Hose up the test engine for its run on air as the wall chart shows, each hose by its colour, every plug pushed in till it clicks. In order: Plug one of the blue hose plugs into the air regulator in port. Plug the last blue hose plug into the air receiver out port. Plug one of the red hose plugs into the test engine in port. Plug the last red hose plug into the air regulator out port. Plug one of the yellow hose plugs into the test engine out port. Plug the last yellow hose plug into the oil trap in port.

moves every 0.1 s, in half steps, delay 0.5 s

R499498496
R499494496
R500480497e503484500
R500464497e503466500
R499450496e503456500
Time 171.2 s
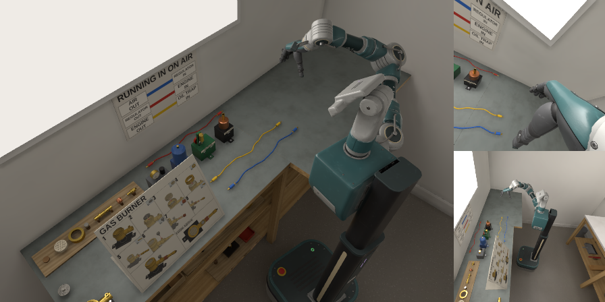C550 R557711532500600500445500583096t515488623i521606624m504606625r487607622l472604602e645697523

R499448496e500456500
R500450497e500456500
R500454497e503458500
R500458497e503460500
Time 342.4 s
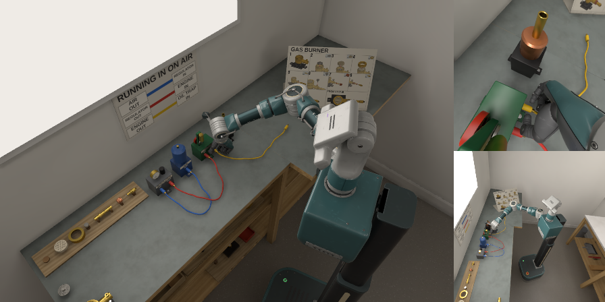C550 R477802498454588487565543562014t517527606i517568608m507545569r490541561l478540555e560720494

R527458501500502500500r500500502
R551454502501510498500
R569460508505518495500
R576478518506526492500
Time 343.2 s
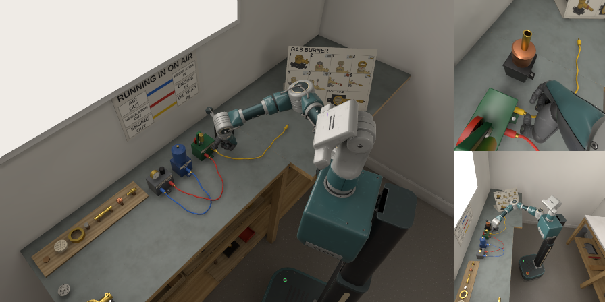C550 R485794499454588490569542559013t517527606i517567608m507543574r490541566l478539560e569716496

R575500531502536485500
R573500531502538485500
R573502531503538487500
R573502531503536487500
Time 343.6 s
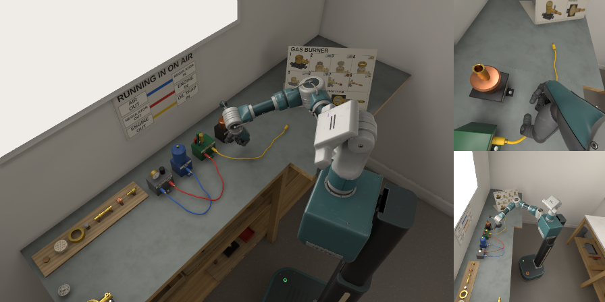C550 R501793506461592504584535542013t517527606i517567608m507543574r490541566l478539560e577714498

R573500531503536487500
R573500531503536487500
R573500531503536487500
R573500531502536485500
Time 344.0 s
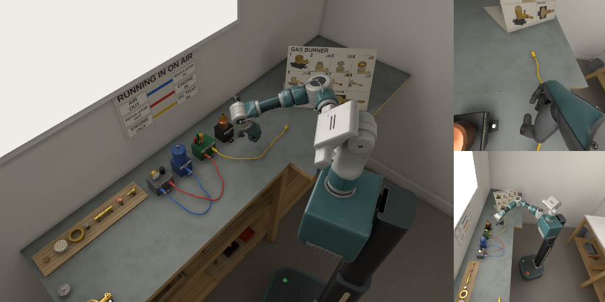C550 R515793513471595513594526521013t517527606i517567608m507543574r490541566l478539560e581714498

R572500534500538485500
R572500534501538487500
R571502532501536487500
R569510531499534488500
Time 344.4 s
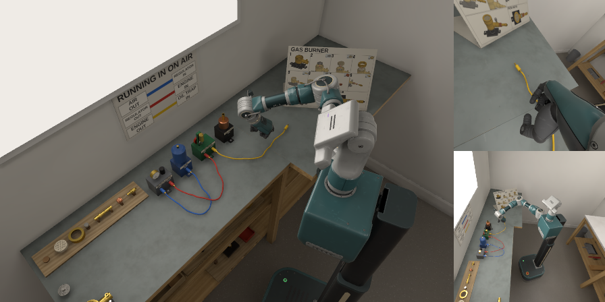C550 R531794521484597521598517495013t517527606i517567608m507543574r490541566l478539560e587714498

R561520526497530490500
R538532516498518494500
R514538504
R501526498501502498500
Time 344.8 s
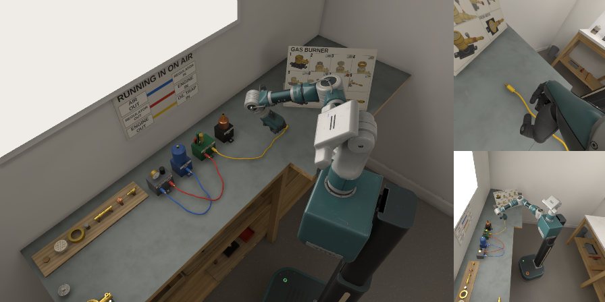C550 R549794530502597524594506465013t517527606i517567608m507543574r490541566l478539560e592714498

hold
hold
hold
hold
